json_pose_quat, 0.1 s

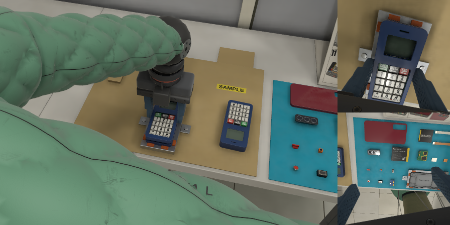R 593 81 1110, 0 0 -100, 0 -100 0, 110. L 601 503 845, 0 0 -100, -29 -96 0, 59. Base. Camera 98 547 1458, 64 -7 -77, -8 -100 2
{"right": {"position": [0.593, 0.081, 1.110], "rotation": [0.001, 1.000, 0.000, -0.001], "gripper": 0.110}, "left": {"position": [0.601, 0.503, 0.845], "rotation": [0.002, -0.989, 0.148, 0.000], "gripper": 0.059}, "base": [0.000, 0.000, 0.000]}

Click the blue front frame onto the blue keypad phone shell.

{"right": {"rotation": [0.001, 1.000, 0.000, 0.000]}, "left": {"position": [0.602, 0.503, 0.842], "rotation": [0.001, -0.989, 0.148, -0.001], "gripper": 0.053}}
